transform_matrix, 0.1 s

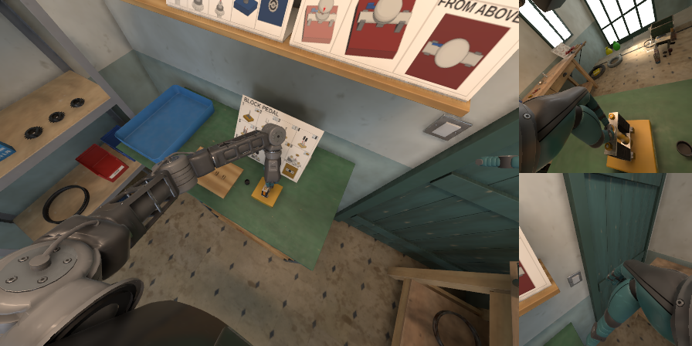R 539 -258 612, 49 29 -82, 50 -87 0, 96, tips 15 -12 123, 21 106 124, 4 106 125, -13 107 122. L 492 150 146, 0 0 -100, 84 54 0, 3, tips 16 -34 124, 16 -60 124, 7 -45 63, -10 -42 56. Base. Head 31 64. Camera 213 32 846, 38 22 -90, 51 -86 0
right matrix: 0.712 0.501 0.493 0.539 0.410 -0.866 0.288 -0.258 0.571 -0.003 -0.821 0.612; gripper: 0.096; thumb: 0.015 -0.012 0.123; index: 0.021 0.106 0.124; middle: 0.004 0.106 0.125; ring: -0.013 0.107 0.122
left matrix: -0.539 0.842 0.000 0.492 0.842 0.539 -0.004 0.150 -0.003 -0.002 -1.000 0.146; gripper: 0.003; thumb: 0.016 -0.034 0.124; index: 0.016 -0.060 0.124; middle: 0.007 -0.045 0.063; ring: -0.010 -0.042 0.056
base: 0.000 0.000 0.000
head: 0.533 1.115

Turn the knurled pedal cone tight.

right matrix: 0.711 0.501 0.493 0.539 0.410 -0.866 0.288 -0.258 0.571 -0.003 -0.821 0.612
left matrix: -0.696 0.718 0.008 0.491 0.718 0.696 0.002 0.150 -0.004 0.007 -1.000 0.146; thumb: 0.016 -0.033 0.124; index: 0.016 -0.062 0.124; ring: -0.010 -0.041 0.056
